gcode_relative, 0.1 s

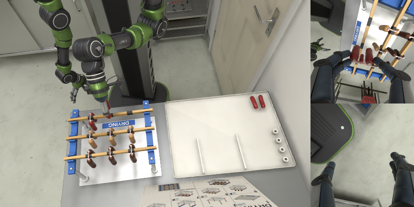R 146 -273 588, 14 -10 -99, 81 -57 17, 126, tips 0 -75 146, 12 74 147, -12 74 147. L 454 78 1064, 2 -9 -100, 89 45 -2, 52, tips 0 35 145, 12 -35 147, -12 -33 147. Base. Camera 845 383 1820, -48 -13 -87, -16 98 -6

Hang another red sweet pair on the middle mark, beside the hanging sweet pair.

T2 G91 G1 X0.2 Y-0.4 Z-1.3 A0.0 B0.0 C0.0 S49.8
